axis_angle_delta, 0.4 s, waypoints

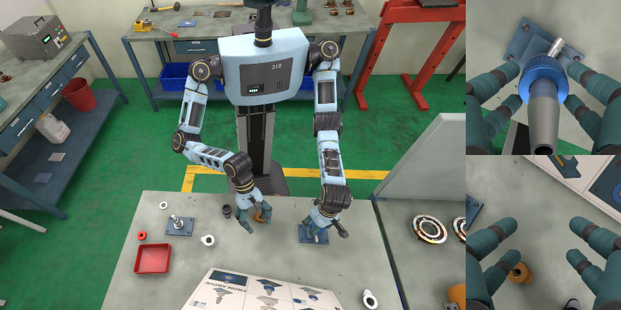R 583 -123 162, 52 17 -84, 31 -95 0, 47, tips 19 -32 131, 19 32 131, -19 32 131, -19 -32 131. L 603 95 96, 1 0 -100, 32 -95 0, 43, tips 19 30 131, 19 -30 130, -19 -30 131, -19 30 131. Base. Camera 870 -186 923, -61 2 -79, 13 99 -7

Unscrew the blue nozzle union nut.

right position: 0.0 0.0 0.0; thumb: 0.0 0.0 0.0; index: 0.0 0.0 0.0; middle: 0.0 0.0 0.0; ring: 0.0 0.0 0.0
left position: 0.0 0.0 0.0; rotation: 0.01 0.00 -1.00 54.6; gripper: 4.3; thumb: 0.0 0.0 0.0; index: 0.0 0.0 0.1; middle: 0.0 -0.1 0.0; ring: 0.0 0.1 0.0
base: 0.0 0.0 0.0
